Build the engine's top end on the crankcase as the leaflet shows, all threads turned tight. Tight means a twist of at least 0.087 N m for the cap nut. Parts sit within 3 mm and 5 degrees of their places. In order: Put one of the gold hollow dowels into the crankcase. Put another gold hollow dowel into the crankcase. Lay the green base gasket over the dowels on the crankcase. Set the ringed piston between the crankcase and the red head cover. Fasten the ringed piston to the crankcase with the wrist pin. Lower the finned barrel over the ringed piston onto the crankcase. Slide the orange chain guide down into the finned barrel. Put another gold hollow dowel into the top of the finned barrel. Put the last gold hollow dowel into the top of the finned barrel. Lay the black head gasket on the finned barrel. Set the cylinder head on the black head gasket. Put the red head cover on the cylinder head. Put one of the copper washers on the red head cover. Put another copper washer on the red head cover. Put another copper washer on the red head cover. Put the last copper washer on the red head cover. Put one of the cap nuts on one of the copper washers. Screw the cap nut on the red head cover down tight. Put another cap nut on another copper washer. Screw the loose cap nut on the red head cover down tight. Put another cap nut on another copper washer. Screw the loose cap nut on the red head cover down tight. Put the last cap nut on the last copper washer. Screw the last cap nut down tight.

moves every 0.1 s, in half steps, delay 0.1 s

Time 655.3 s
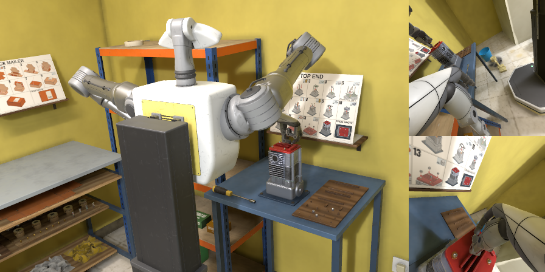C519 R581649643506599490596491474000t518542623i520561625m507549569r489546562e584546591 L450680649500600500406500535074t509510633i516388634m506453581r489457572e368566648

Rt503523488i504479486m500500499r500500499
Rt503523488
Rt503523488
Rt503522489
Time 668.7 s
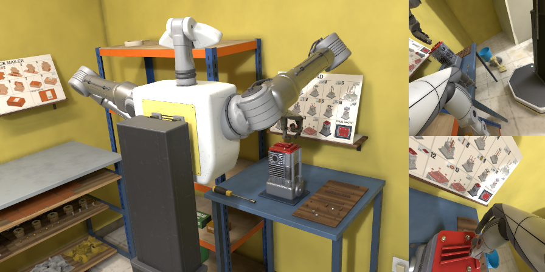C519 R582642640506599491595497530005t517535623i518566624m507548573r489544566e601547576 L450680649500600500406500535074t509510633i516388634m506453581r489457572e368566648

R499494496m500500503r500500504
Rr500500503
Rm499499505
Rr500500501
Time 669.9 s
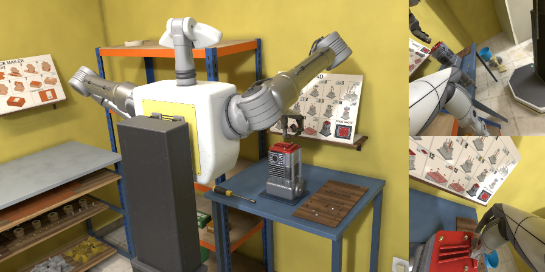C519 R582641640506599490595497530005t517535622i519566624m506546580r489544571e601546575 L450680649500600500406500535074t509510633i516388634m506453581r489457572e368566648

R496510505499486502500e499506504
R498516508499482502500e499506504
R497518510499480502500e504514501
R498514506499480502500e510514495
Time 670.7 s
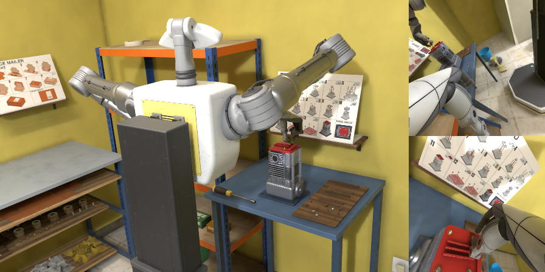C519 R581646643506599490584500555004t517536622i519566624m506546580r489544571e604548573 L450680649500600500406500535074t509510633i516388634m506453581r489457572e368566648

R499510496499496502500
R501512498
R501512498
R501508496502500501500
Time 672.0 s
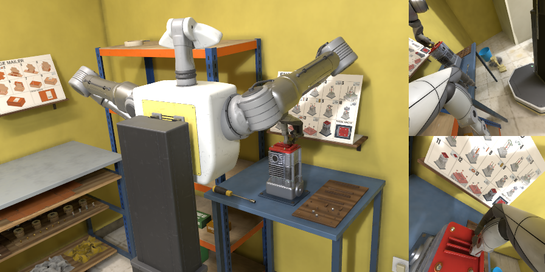C519 R581649643505599491583501556000t518540623i520561625m506546580r489544571e605550573 L450680649500600500406500535074t509510633i516388634m506453581r489457572e368566648

Rt501507497i501493496m500501498r500500498
Rm500500497r500500497
Rt501508497i501493497
R499500497500502500500t501509497i501492497m500500498r500500498
R499500497501520498500t501510496i501491496m500500498r500501498
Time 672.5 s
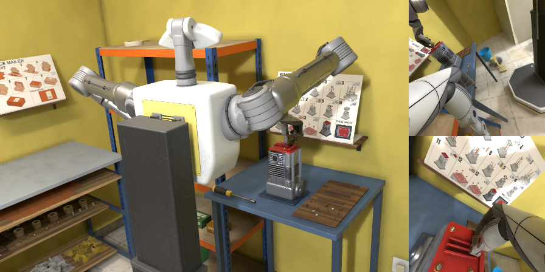C519 R581649643505599491583501556000t518541623i519560624m507547577r489544568e605551573 L450680649500600500406500535074t509510633i516388634m506453581r489457572e368566648

R499500496502540494500
R499500497504550495500t501511496i502489495m500500498r500501498e469508538
R499500497504550495500t501512495i502489494
R499500497502550494500t501513495i502488494m500500498
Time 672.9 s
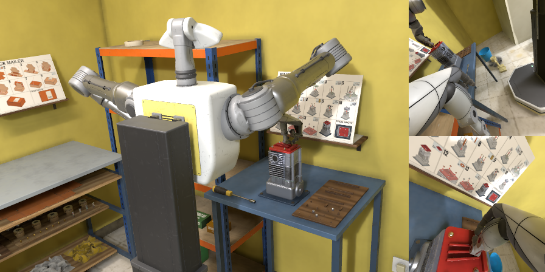C519 R581649643505599491596497530000t518541623i519561625m507547575r489545566e599552580 L450680649500600500406500535074t509510633i516388634m506453581r489457572e368566648

R499500497502548494500t502514495i503487493r500500499
R499500497501530496500t502514494i503486492
Rt502515494i503485492m500501499r500500499
Rt502516493i502484491m500501499r500500499
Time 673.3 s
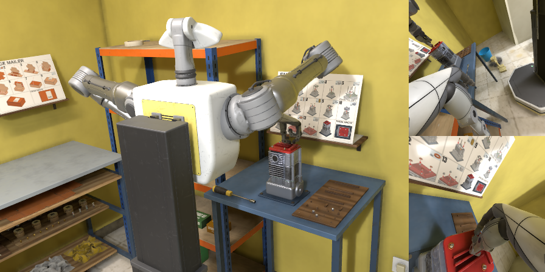C519 R581649642506599490600494503000t518541623i520561625m507547573r489545565e596554584 L450680649500600500406500535074t509510633i516388634m506453581r489457572e368566648

Rt502516493i502483491m500501499
Rt502517492i502483490m500500499r500500499
Rt502518492i502482490m500500499
Rt502519491i503481489m500500498r500501499
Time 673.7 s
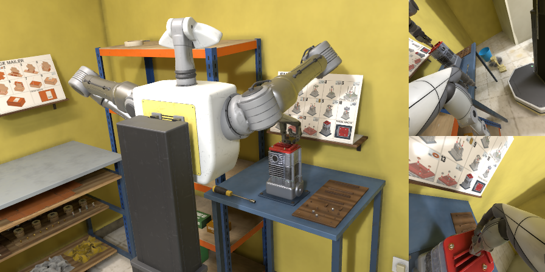C519 R581649642506599490600494503000t518541623i519561625m507548571r489545563e596554584 L450680649500600500406500535074t509510633i516388634m506453581r489457572e368566648

Rt502519491r500501499
Rt502515494i503485492
R501498498t501505498i501495498m500500501r500499500
R501496498t500499500i500501500r500499501
hold
R499494497t500499500i500502500
R500484494t500498500
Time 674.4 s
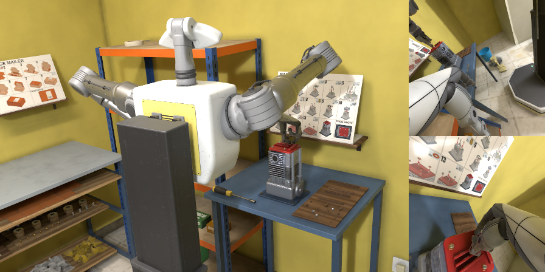C519 R581648643506599490600494503000t518540623i519562625m507548571r489545564e596553584 L450680649500600500406500535074t509510633i516388634m506453581r489457572e368566648

R501472490t499497500i499503500m500500501r500500501e500480494
R501470485t499495499i499504499m500498504r500499504e501476492
R501474484m500498504r500499505e503480490
R500482487t500498499i500501499m500499504r500499505
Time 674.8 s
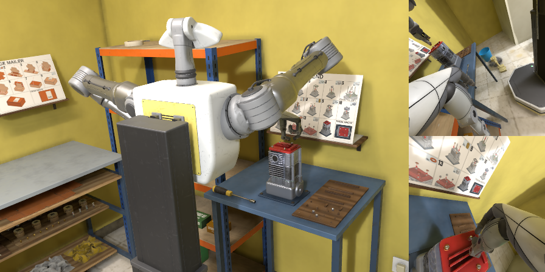C519 R581643641506599491600494503003t517537622i518565624m507547574r489544566e597548581 L450680649500600500406500535074t509510633i516388634m506453581r489457572e368566648

R501490492m500499503r500500504
R502494494m500500502
Rm500500502
Rm500501502
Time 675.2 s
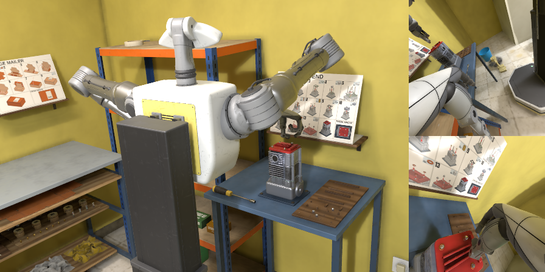C519 R581641640506599490600494503004t517536622i518566624m507546577r489544571e597548581 L450680649500600500406500535074t509510633i516388634m506453581r489457572e368566648

R499496496
Rm500501502
hold
R502500494t500498501i500502500
R512500483502494501500
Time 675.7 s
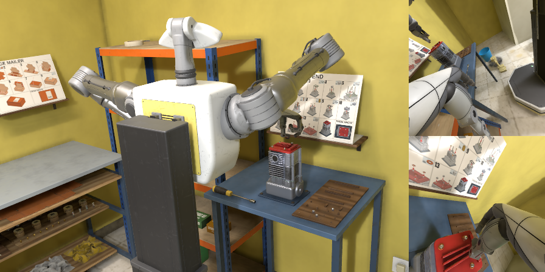C519 R581641639506599490600494503005t517535622i518566624m507547579r489544571e597547580 L450680649500600500406500535074t509510633i516388634m506453581r489457572e368566648

R523498469502484501500t500498500
R535498450502474501500
R544500436503470503500
R548504431503466503500e557492416
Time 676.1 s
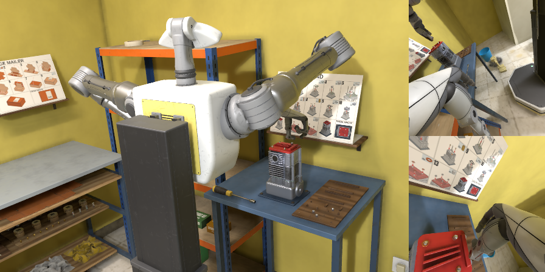C519 R588641630507600493598495520008t517534622i518568624m507547580r489544571e607545568 L450680649500600500406500535074t509510633i516388634m506453581r489457572e368566648

R547510433504464501500e557498409
R543520440504464501500e554514412
R539532445503464503500e549526415
R534546452503464503500e542536421
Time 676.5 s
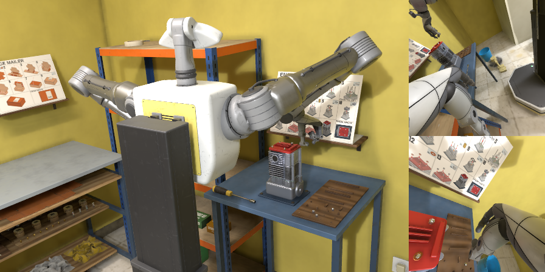C519 R597646618507600497588495546008t517533622i518568624m507547580r489544571e618547549 L450680649500600500406500535074t509510633i516388634m506453581r489457572e368566648

R531558457503464503500e538546428
R526568460503462503500e536554430
R524574464503462503500e536574421
R524576466503464505500
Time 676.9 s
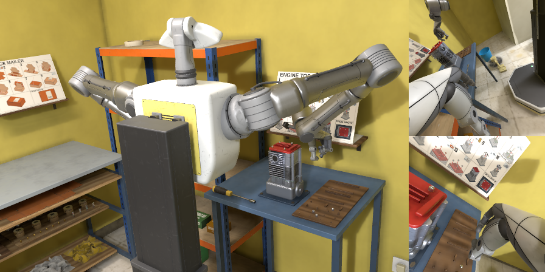C519 R603660610506600500572496570008t517533622i518568624m507547580r489544571e626560533 L450680649500600500406500535074t509510633i516388634m506453581r489457572e368566648

R526576466504464506500
R525576468505464504500e516570425
R525576468503464503500
R528576467503464505500
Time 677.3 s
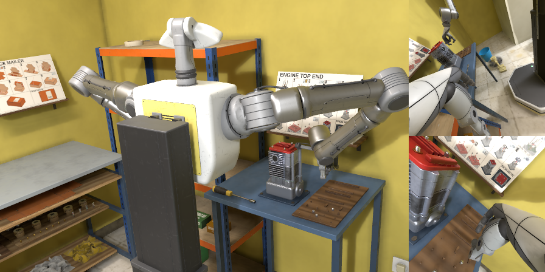C519 R608677603503600502550496587008t517533622i518568624m507547580r489544571e629573518 L451680649500600500406500535074t509510633i516388634m506453581r489457572e368566648

R525576468503464505500
R524574470503466505500
R523566474503468505500
R518548478503476503500
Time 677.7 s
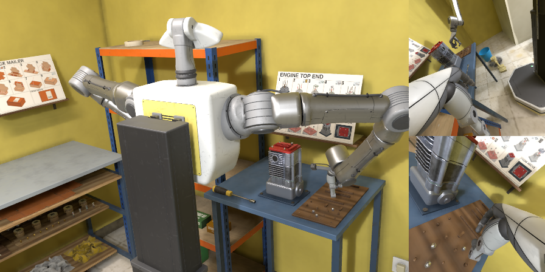C519 R613693597499600503525497597008t517533622i518568624m507547580r489544571e629584509 L451680649500600500406500535074t509510633i516388634m506453581r489457572e368566648

R511530485503486503500
R506516494501494503500
R503506499
R500502500
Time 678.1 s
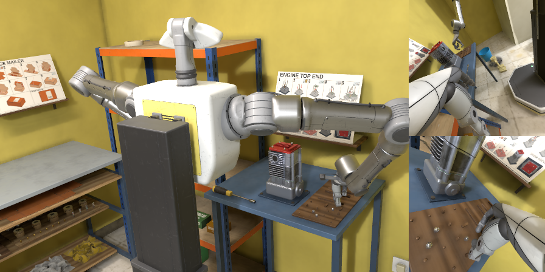C519 R615697595498600504519497598008t517533622i518568624m507547580r489544571e628589506 L451680649500600500406500535074t509510633i516388634m506453581r489457572e368566648

hold
R499498497500498500500
hold
hold
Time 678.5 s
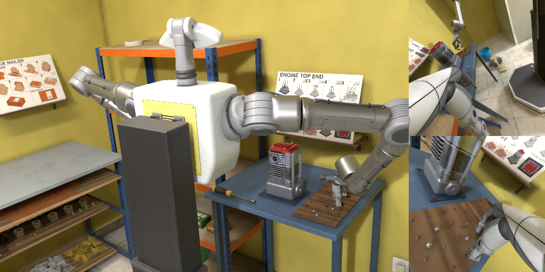C519 R615698595498600504518497598008t517533622i518568624m507547580r489544571e628589505 L451680649500600500406500535074t509510633i516388634m506453581r489457572e368566648

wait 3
R500498500
hold
R498500499
hold
hold
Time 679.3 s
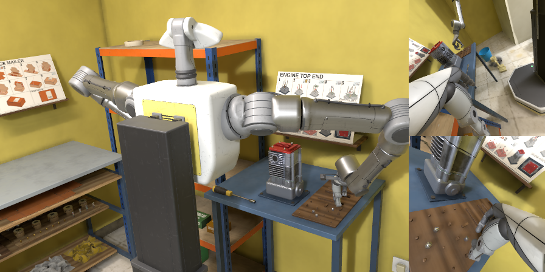C519 R615698595498600504518497598008t517533622i518568624m507547580r489544571e628589506 L451680649500600500406500535074t509510633i516388634m506453581r489457572e368566648

R496504499500494500500
R492512499500488500500
R489516501502484501500
R488518498502484501500
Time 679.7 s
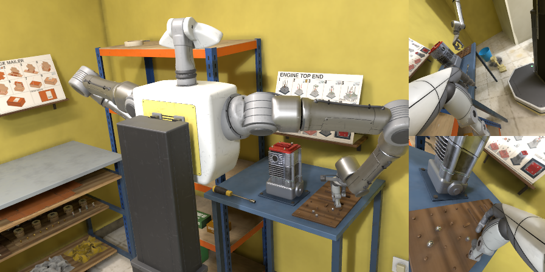C519 R613700595497600504512497599008t517533622i518568624m507547580r489544571e628592505 L451680649500600500406500535074t509510633i516388634m506453581r489457572e368566648

R492518498500490500500
R494514498500494500500
R496514499
R496514499
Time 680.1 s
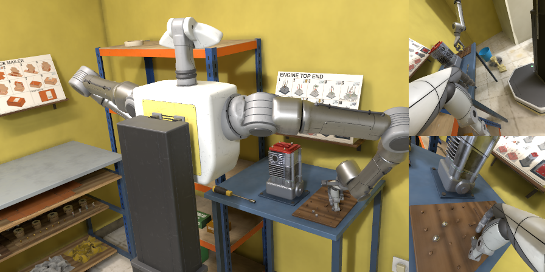C519 R612704595497600504504497600008t517533622i518568624m507547580r489544571e627596505 L451680649500600500406500535074t509510633i516388634m506453581r489457572e368566648

R496508499
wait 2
Rt500501500i500498500
Rt500504500i500495500
Ri500495500
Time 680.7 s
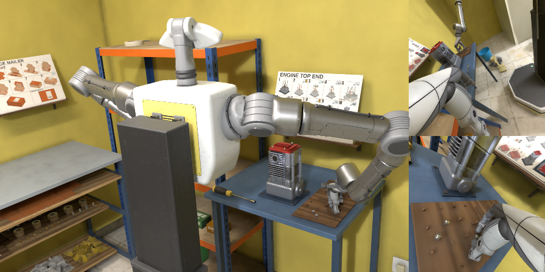C519 R611705595497600504504496600007t517534622i518567624m507547580r489544571e627598505 L451680649500600500406500535074t509510633i516388634m506453581r489457572e368566648

Rt501504500i501495500
Rt501504500i501494500
Rt501504500
Rt500504500i500494499
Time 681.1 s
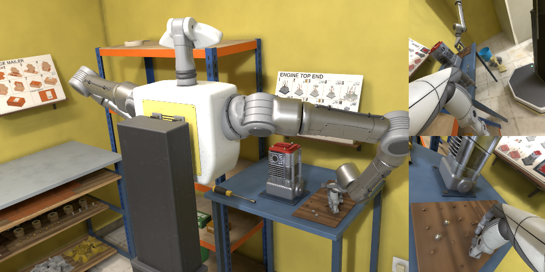C519 R612705595497600504504496600000t518539622i519561624m507547580r489544571e627598505 L451680649500600500406500535074t509510633i516388634m506453581r489457572e368566648

Rt500502499i500497498
Rt500504498i501495497m500500498r500500498
R501500498m500500497r500500497
Rt500505499i501495498m500500497r500500497
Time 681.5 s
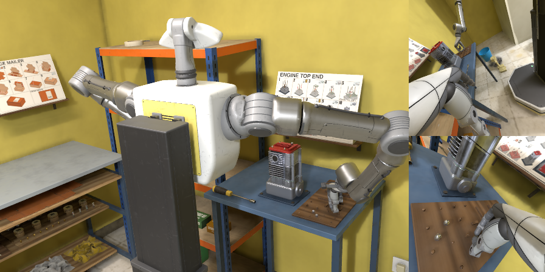C519 R612705595497600504504496600000t518539622i519560624m507547578r489544569e627598505 L451680649500600500406500535074t509510633i516388634m506453581r489457572e368566648

Rm500500497r500500497
hold
hold
R501490498m500500498r500501499
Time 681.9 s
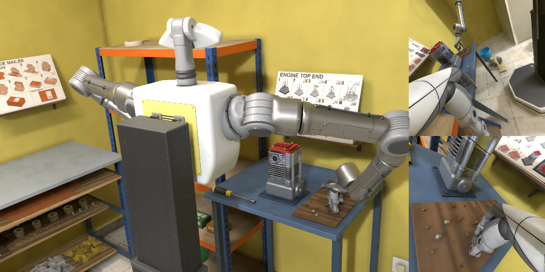C519 R612705595497600504504496600000t518540622i519560624m507547575r489544566e627597505 L451680649500600500406500535074t509510633i516388634m506453581r489457572e368566648

R498478499e505476510
R495472503500496500500t501506498i501494498
R492470506500492500500t501507497i501494497m500501499r500500499
R486460510500482500500t501508497i501493497m500501498r500500498
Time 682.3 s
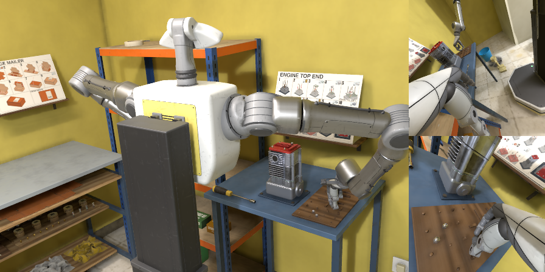C519 R611700596497600504501496600000t518539623i520559624m507547573r489545566e628592507 L451680649500600500406500535074t509510633i516388634m506453581r489457572e368566648

R478450516500472500500t501509497i501492496m500501498r500501497
R472440522500468500500t501510496i502491495m500500497
R471436524500466500500t501511496i502490495r500501498
R470434526499464502500t501511496m500500497r500501498
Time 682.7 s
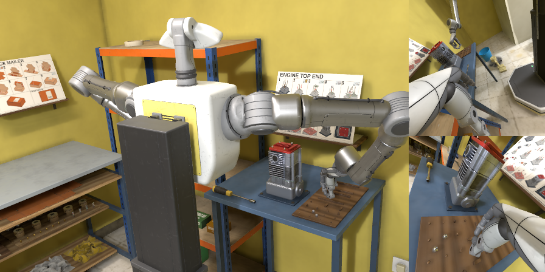C519 R605688601497600503479496598000t518540623i520559624m507548570r489546563e629582511 L451680649500600500406499535074t509510633i516388634m506453581r489457572e368566648

R471436524499464502500
R471436524499464502500
R469434524499464502500
R469434524500464500500
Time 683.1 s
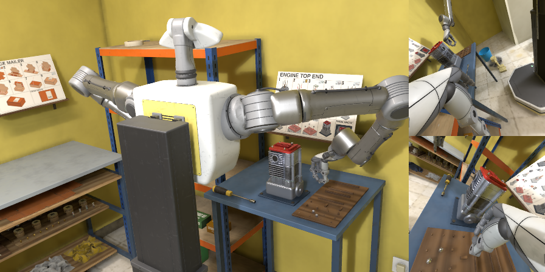C519 R599674606496600502453496588000t518540623i520559625m507548568r489547561e629573517 L451680649500600500406500535074t509510633i516388634m506453581r489457572e368566648

R470434526500462500500
R470434526497462501500e496476532
R470436526497464501500e495478536
R471436524500464500500e493476542
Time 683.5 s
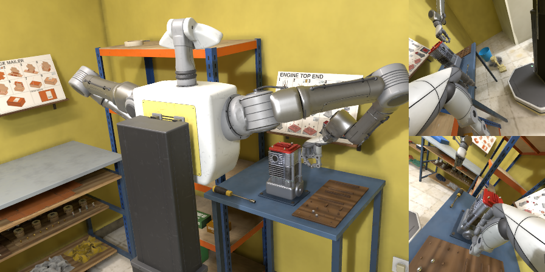C519 R593660612496600501431497572000t518540623i520559625m507548568r489547561e628566524 L451680649500600500406500535074t509510633i516388634m506453581r489457572e368566648

R469436526499464502500
R465446529499464502500
R462456532500464500500
R459466535500464500500
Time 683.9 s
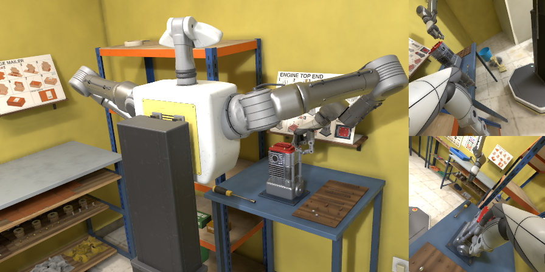C519 R585648619496600500413496550000t518540623i520559625m507548568r489547561e626561534 L451680649500600500406500535074t509510633i516388634m506453581r489457572e368566648

R454474538499466502500
R448484542500466500500
R446492543500464500500
R445498545500464500500
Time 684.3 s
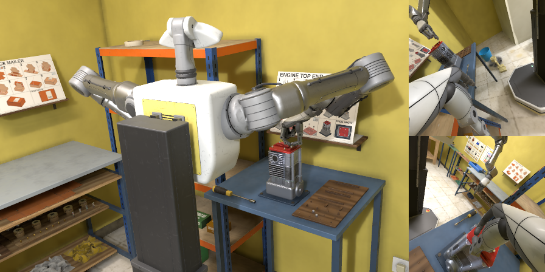C519 R574645628495600498403496525000t518540623i520559625m507548568r489547561e621562550 L451680649500600500406500535074t509510633i516388634m506453581r489457572e368566648

R445498545500466500500
R447498541500468500500
R452498539501470498500
R466498527501478498500
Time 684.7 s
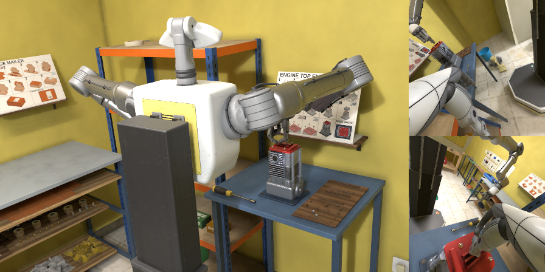C519 R563645638496600497400496500000t518540623i520559625m507548568r489547561e613565567 L450680649500600500406500535074t509510633i516388634m506453581r489457572e368566648

R479498514500486500500
R490498505502492501500
R496498501
hold
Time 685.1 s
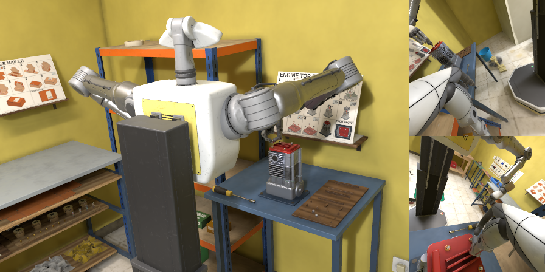C519 R560644641497600497400496492000t518540623i520559625m507548568r489547561e610566571 L450680649500600500406500535074t509510633i516388634m506453581r489457572e368566648

R499500497500500500500
hold
hold
R501498496
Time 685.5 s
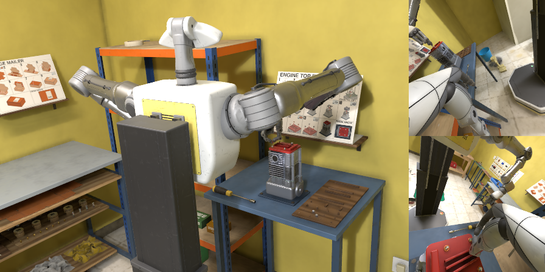C519 R559645641497600497400496492000t518540623i520559625m507548568r489547561e609566572 L450680649500600500406500535074t509510633i516388634m506453581r489457572e368566648

hold
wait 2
R501498496
R502498494
hold
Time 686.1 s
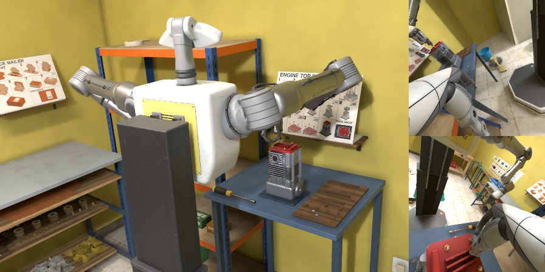C519 R560645641497600497400496492000t518540623i520559625m507548568r489547561e610566571 L450680649500600500406500535074t509510633i516388634m506453581r489457572e368566648

hold
hold
R499500496498500499500
R499502496496500501500
R499502496494500500500
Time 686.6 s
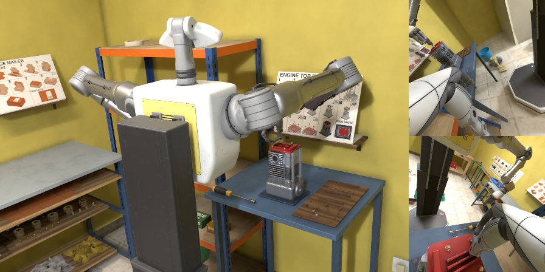C519 R560645641497600495400496492000t518540623i520559625m507548568r489547561e609567572 L450680649500600500406500535074t509510633i516388634m506453581r489457572e368566648

R499502496494500500500
R499502496494500498500
R499502496494500498500
R499502496
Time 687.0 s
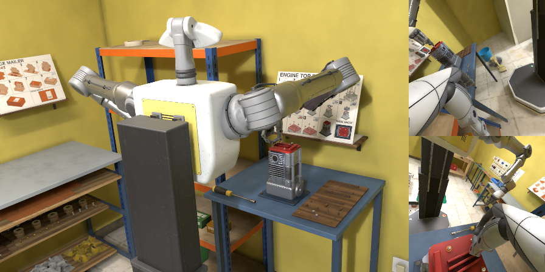C519 R560646640497599490400497493000t518540623i520559625m507548568r489547561e608567574 L450680649500600500406500535074t509510633i516388634m506453581r489457572e368566648

R501502496496500501500
hold
hold
hold
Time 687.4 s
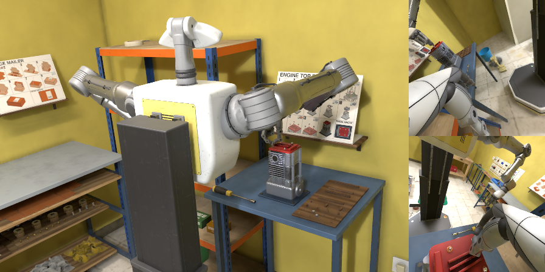C519 R560646640497599488400496493000t518540623i520559625m507548568r489547561e607568575 L450680649500600500406500535074t509510633i516388634m506453581r489457572e368566648

hold
R499498496
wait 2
R501498496500478500500
R501498496500454500500
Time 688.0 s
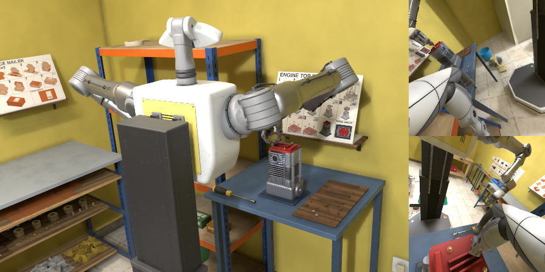C519 R560646640498599488401496486000t518540623i520559625m507548568r489547561e606568576 L450680649500600500406500535074t509510633i516388634m506453581r489457572e368566648

R499498497500434500500
R498498499501418498500e430502568
R498496499499410497500
R497494497499408497500
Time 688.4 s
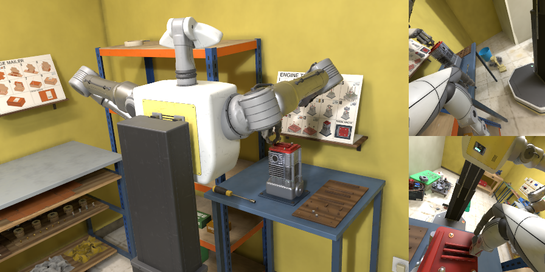C519 R560646640504599489425496434000t518540623i520559625m507548568r489547561e594568588 L450680649500600500406500535074t509510633i516388634m506453581r489457572e368566648

R497494495499410497500
R499496496499410497500
R499496496501408498500
R499498497501408498500
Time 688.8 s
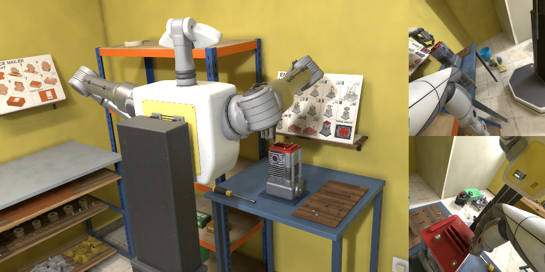C519 R560646640510599495483497401000t518540623i520559625m507548568r489547561e582564596 L450680649500600500406500535074t509510633i516388634m506453581r489457572e368566648

R499500497499408497500e453464521
R499500497499410497500
R499498496501410498500
R499498496500412500500
